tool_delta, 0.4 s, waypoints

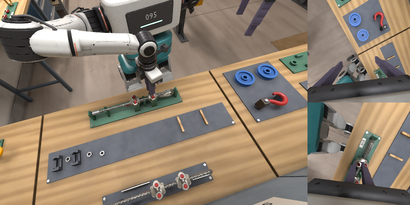R -41 551 373, 0 100 1, 54 1 -84, 18. L 345 347 551, 0 100 0, -6 0 -100, 128. Base. Camera 646, -4 87 48, 100 5 0

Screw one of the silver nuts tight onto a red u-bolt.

R500500499499501603494 L500500500 B500500500
